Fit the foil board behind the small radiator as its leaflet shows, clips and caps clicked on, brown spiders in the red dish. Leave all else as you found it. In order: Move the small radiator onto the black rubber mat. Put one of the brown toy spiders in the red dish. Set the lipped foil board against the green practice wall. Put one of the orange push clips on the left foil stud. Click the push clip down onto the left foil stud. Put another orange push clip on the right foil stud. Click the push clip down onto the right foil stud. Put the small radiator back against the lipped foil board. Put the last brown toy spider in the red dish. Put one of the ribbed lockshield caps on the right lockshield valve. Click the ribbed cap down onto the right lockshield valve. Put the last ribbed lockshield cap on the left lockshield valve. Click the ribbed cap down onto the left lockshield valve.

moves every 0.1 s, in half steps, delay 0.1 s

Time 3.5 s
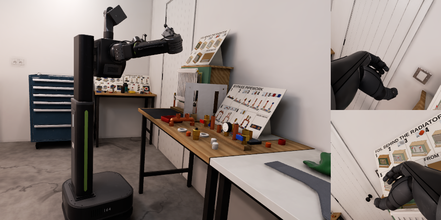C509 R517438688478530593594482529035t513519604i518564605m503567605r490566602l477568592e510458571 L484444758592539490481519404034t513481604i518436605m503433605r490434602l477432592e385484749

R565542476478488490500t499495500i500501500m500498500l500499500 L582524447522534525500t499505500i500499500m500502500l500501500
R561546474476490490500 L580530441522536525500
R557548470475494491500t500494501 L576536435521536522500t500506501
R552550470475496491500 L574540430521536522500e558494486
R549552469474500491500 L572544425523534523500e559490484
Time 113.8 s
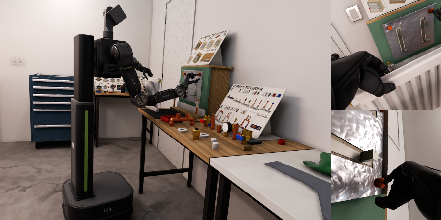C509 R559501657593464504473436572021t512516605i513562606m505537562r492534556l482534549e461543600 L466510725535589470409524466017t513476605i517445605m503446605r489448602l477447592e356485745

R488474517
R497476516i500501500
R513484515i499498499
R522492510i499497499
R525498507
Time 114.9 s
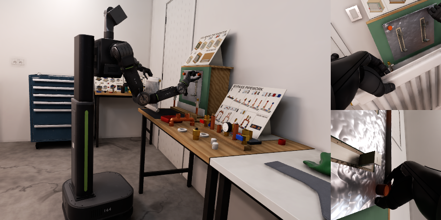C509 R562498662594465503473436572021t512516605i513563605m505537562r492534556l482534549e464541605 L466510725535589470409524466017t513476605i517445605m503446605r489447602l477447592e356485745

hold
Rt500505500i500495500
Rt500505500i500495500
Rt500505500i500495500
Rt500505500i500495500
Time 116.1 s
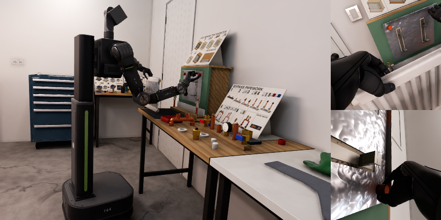C509 R562498662594465503473436572009t512525604i513555605m505537558r492534553l483533547e464541604 L466510725535589470409524466017t513476605i517445605m503446605r489447602l477447592e356485745

R489500491m500500497r500500498l500500498
hold
Rt501511497m500500498r500500498l500500498
R490498493m500500498r500500498
hold
hold
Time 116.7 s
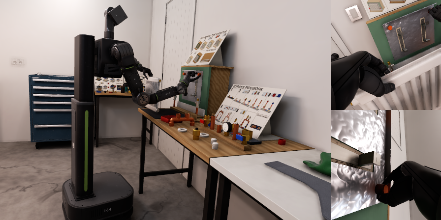C509 R562498661594465503474436572009t513525604i514555605m505537554r492533549l482533544e464541604 L466510725535589470409524466017t513476605i517445605m503446605r489447602l477447592e356485745

hold
Rt500506498i500493498
Rt499500500i499500500
R494498493t500499500i500501500
Rt500498500i501501500 Ll499501500
Rt500498500i501502500
Rt500498500i500503500
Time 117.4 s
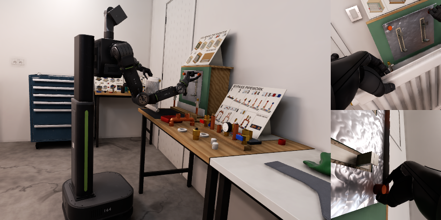C509 R561497661594465503473436572012t513523605i514557606m505537554r492533549l482533544e463542604 L466510724535589470409524466017t513476605i517445605m503446605r489447602l476447592e356485745

Rt500493500i500506500m500500503r500500502l500500502 Ll501502499
Ri499504500m500500505
Rt499495500m500499506r500501504l500499502
Rm500500505l500500503
Rm500500504r500500502
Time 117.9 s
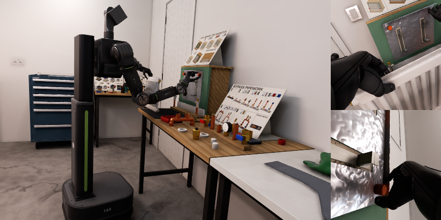C509 R561498661594465503473436572021t513516605i513563606m505536559r492534552l482532547e463542604 L466510724535589470409524466018t513476605i517445605m503446605r489447602l476448592e356485745

Rr500500502l500501502
hold
Rr500500502l500500501
R490500493
R477500488
R462496481502500505500e471514481
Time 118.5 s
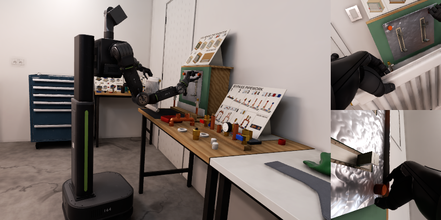C509 R561498661594465503474436572022t513515605i513563606m505536562r492534556l482533549e462542603 L466510725535589470409524466018t513476605i517445605m503446605r489447602l476448592e356485745

R454492475505498513500e464518473
R457488474508496526500e462516477
R468486477513494536500e468512488
R481484483515492541500e475506502
R491484485516490544500
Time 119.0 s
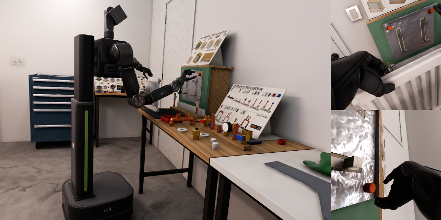C509 R553496657598479504482429568022t512515605i513563606m505537562r492534556l482533550e455545599 L466510724535589470409524466017t513476605i517445605m503446605r489447602l476448592e356485745

R495484487515490546500e489498521
R497482486515490546500e498496519
R500480485515492546500e511494514
R500482485515492546500e524494504
R499482487515492546500e537492496
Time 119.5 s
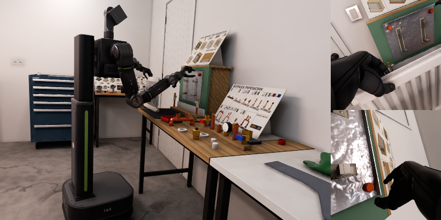C509 R553494656599511510503420560022t512515605i513563606m505537562r492534556l482533550e455545602 L466510725535589470409524466018t513476605i517445605m503446605r489448602l476448592e356485745

R499482488514492548500e546488490
R498484490514492548500e552484486
R494484493515494546500e558482482
R491486496515494546500e561480481
R487486501515494546500e563476482 Lr500501500l501501500
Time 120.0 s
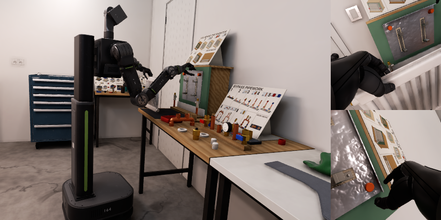C509 R552492655589542519527419552022t512515605i513563606m505537562r492534556l482533550e466542599 L466510724535589470409524466017t513476605i517445605m503446605r489448602l476448592e356485745

R483488504516492548500e564472484
R479490508516492548500e563470486
R473492512514492548500e560468487
R469494517515494546500e557466490
R463496521514494548500e552466496
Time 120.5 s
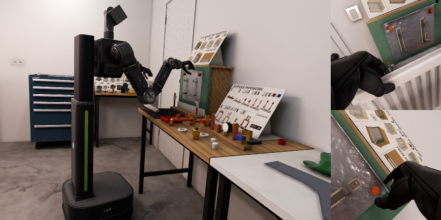C509 R547491658569566528551427546022t512515605i513563606m505537562r492534556l482533550e478536596 L466510725535589470409524465017t513476605i517445605m503446605r489447603l477447592e356485745

R458498525514494548500e542468510
R453482538515492540500e576442470
R458488532512494532500e622392392
R471502516508498526500e622376366 Lm500504499r501503499
R480514500505500524500e588392394
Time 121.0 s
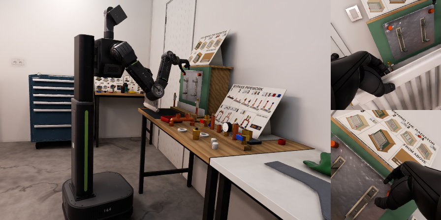C509 R538490666547579538567439542022t512515605i513563606m505537562r492534556l482533550e496521584 L466510725535589470409524465018t513476605i517445605m503446605r489447603l477447592e356485745

R481512503505498524500e555414439
R467504520508496527500e550412461
R451504537512496533500e552396477 Lt504481494i500509497r500502500
R436508546513496541500e548392495
R427510551515496546500e537406514 Lt504482494
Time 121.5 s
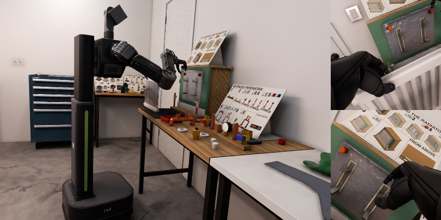C509 R531492670531585542578452540022t512515605i513563606m505537562r492534556l482533550e507501576 L466510725535589470409524466018t512476605i517445605m503446605r489447603l476447592e356485745

R423510556513496549500e528430532 Lr500503499
R420510559515496550500e518454543
R419510561516494548500e512462551
R418510562516494548500e509470550 Lt504480493m500504498
R433506549513496541500e507474540
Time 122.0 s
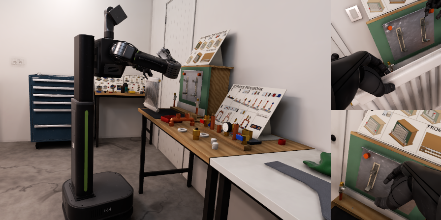C509 R514495683501586552590476538022t512515605i513563606m505537562r492534556l482533550e511490583 L466510725535589470409524466018t512476605i517445605m503446605r489448603l477447592e356485745

R457502529
hold
hold
Lt504479493i500510497
hold
